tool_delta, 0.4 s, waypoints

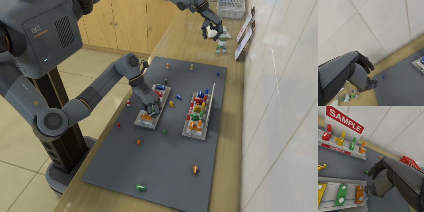R -33 658 663, 0 100 0, 72 1 -69, 29, tips 16 24 123, 26 69 124, 6 70 124, -13 40 67. L 258 505 1032, 0 100 0, -98 0 20, 30, tips 17 -24 123, 26 -70 125, 6 -70 125, -13 -40 67. Base. Camera 755, 0 69 72, 100 0 0

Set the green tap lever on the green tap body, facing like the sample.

R461529502500500558499t500500500i500500500m500500500r500500501 L500500500500500500501t500500500i500500500m500500500r500500500 B500500500
